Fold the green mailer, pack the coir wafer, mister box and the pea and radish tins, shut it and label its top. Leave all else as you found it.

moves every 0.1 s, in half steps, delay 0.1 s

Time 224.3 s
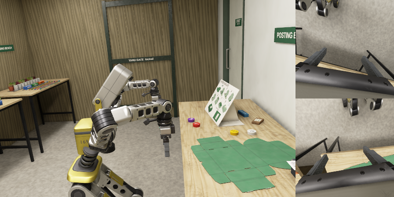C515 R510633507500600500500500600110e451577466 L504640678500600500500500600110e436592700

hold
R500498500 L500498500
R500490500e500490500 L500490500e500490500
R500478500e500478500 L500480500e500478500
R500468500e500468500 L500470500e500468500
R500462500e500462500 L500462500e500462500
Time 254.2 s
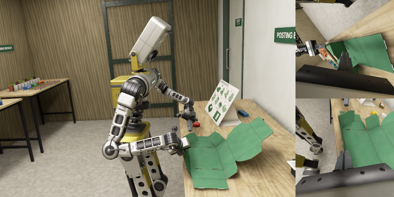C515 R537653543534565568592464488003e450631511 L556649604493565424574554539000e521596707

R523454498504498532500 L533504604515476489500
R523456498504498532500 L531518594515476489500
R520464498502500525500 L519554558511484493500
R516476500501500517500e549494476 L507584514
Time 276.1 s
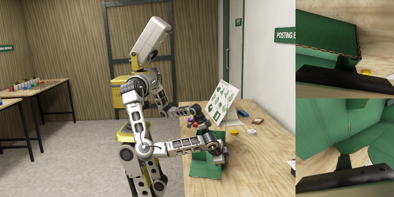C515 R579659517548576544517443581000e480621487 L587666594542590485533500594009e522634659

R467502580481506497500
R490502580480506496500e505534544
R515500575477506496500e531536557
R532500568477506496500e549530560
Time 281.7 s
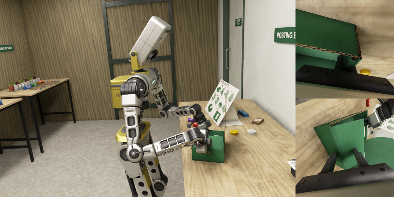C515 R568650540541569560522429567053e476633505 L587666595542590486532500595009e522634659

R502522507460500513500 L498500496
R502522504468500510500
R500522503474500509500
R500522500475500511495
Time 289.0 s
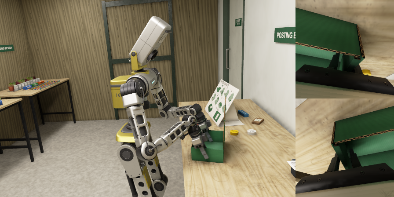C515 R566662537539591487532500595030e488631505 L587666594541590486532500595030e523634658

R500408503 L495384506
R502404501502500504500 L497380510497502503513
R500430500 L504396535482506490500
L513416566465510476540
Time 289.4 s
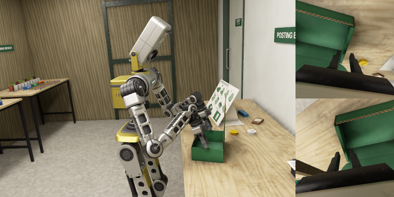C515 R566642537536593488532500595030e498629507 L586641596538591484533503594043e530631657

R499496502 L507440595469510474540
L494460610489510483538
L483484616511508496500
L472506623526504509500
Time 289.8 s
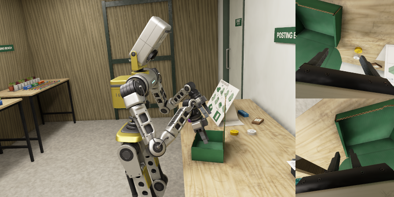C515 R566641537536593488532500595030e498629507 L586630617549581467541512590110e518627679

L467520626533500517500
L464524627533500520500
L465528625529498519500
L467532624524496518500e440466544
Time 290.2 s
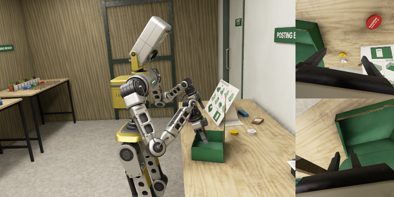C515 R566641537536593488532500595030e498629507 L580633644539591486542496591110e509617694

L474546606510494513500
L480560585491490508500
L488552558486490504500
L493530530492494501500
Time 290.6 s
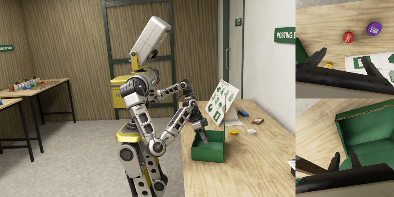C515 R566641537536593488532500595030e498629507 L575644665532594489538498593110e494616696

hold
hold
L498532499500500500474
L500564497500500500472
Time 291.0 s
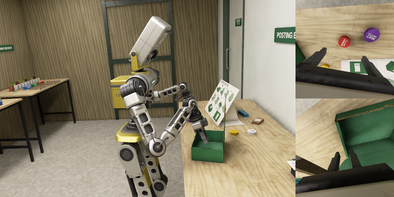C515 R566641537536593488532500595030e498629507 L575646667532594488537500593109e491617695

L501578496
L507574495
L508566496
L508552496
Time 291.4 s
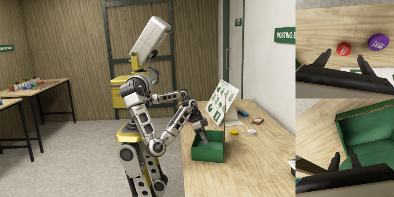C515 R566641537536593488532500595030e498629507 L575663666532594487537500593082e489620691

L504528498
hold
L500502500
L500500500500500500469
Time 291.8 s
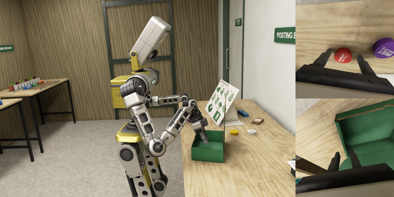C515 R566641537536593488532500595030e498629507 L576668666532594487537500593082e489621690

L500500500
hold
hold
L497494500
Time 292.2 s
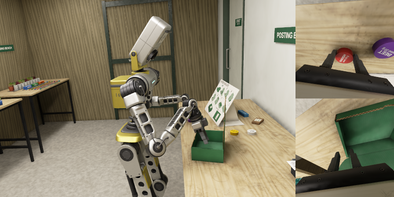C515 R566641537536593488532500595030e498629507 L576668666532594487537500593053e489621690

L493458502
L489418504
L488404505
L488412505e510486516
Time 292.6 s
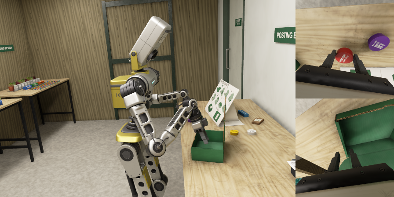C515 R566641537536593488532500595030e498629507 L574654666532594488537500593053e489617694

L492442504
L497474500
hold
hold
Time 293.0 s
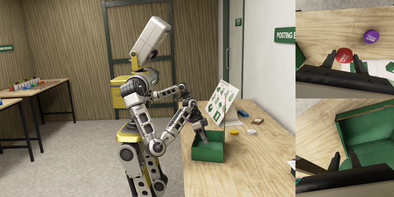C515 R566641537536593488532500595030e498629507 L573646667532594487537500593053e490616695

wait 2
Re504496493
Re510482472
Re519468453
Re522458446
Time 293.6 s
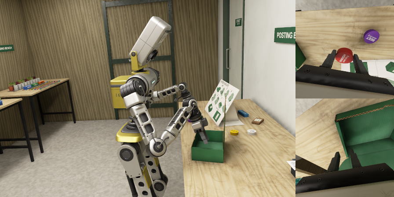C515 R566641537536593488532500595030e500625501 L573646667532594487537500593053e490616695

R500500500e524456447
Re523456454
hold
Re506488490 L500498500
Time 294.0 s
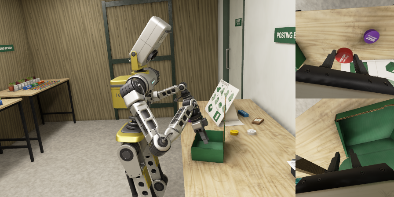C515 R566641537536593488532500595030e504617492 L573646667532594487537500593053e490616695

R500500500
hold
hold
R489500457 L501476452493516502500
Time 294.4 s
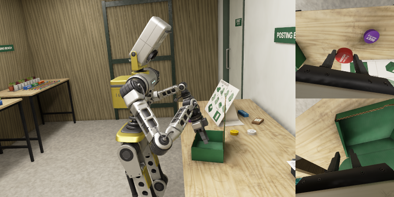C515 R566641537536593488532500595030e504617492 L573646667532594487537500593053e490616695

R480500415 L504452402485530506500
R475500396 L506444377484532507500
R478500405 L509452377482526506500
R486500442 L512460380481516505500
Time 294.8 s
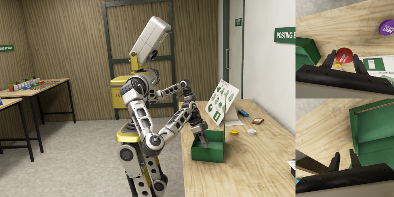C515 R562641520536593488532500595030e490610478 L574637647525593473553510584053e507617696

R494500479 L513466375481506505500e592508468
L515476374483498504500e588512454
L515482374486494504500e582524430
L511488371490492502500e574534408
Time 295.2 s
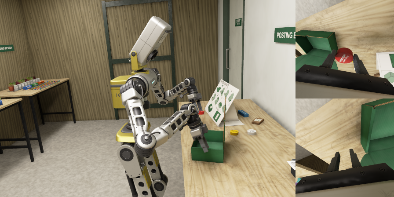C515 R560641515536593488532500595030e488609477 L576631621521590461555522580053e526620685

L509492371494490500500e565532398
L509500374497490500500
L509506377501490498500
L511514378508492496500
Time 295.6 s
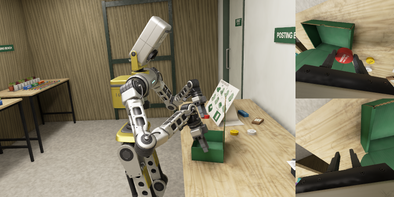C515 R560641515536593488532500595030e488609477 L578630593523589460549525583053e539625662

L510528383515494494500
L512552398528498492500
L516572419538500492500
L515574455526502493500
